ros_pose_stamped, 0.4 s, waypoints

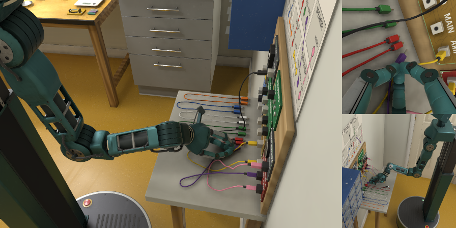R 566 50 18, 85 5 -52, 31 -85 42, 0, tips 0 -6 154, 7 4 154, -6 3 155. Camera 447 -539 746, -6 72 -69, 100 3 -6
pose: {position: {x: 0.5658, y: 0.0501, z: 0.0184}, orientation: {x: 0.836, y: 0.250, z: 0.475, w: 0.111}}
gripper: {position: 0.0000}
thumb: {thumb_x: 0.0000, thumb_y: -0.0057, thumb_z: 0.1542}
index: {index_x: 0.0072, index_y: 0.0042, index_z: 0.1545}
middle: {middle_x: -0.0055, middle_y: 0.0032, middle_z: 0.1547}

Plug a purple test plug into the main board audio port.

pose: {position: {x: 0.5464, y: 0.0585, z: 0.0283}, orientation: {x: 0.838, y: 0.251, z: 0.473, w: 0.110}}
thumb: {thumb_x: 0.0000, thumb_y: 0.0051, thumb_z: 0.1486}
index: {index_x: -0.0043, index_y: -0.0026, index_z: 0.1475}
middle: {middle_x: 0.0070, middle_y: -0.0046, middle_z: 0.1471}
